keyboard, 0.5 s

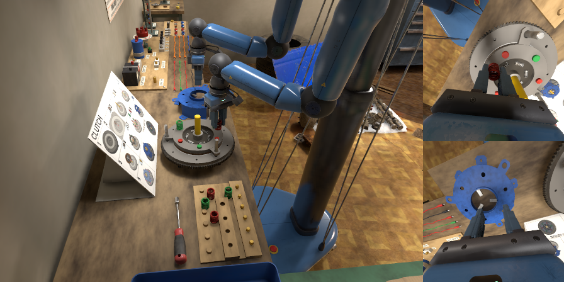R -49 576 1154, 0 100 0, -4 0 -100, 42. L 33 600 857, 0 100 0, -85 0 -53, 24. Base. Camera 742, 1 63 78, 100 -1 0

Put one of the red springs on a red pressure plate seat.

L> a75 f1 w63 x10
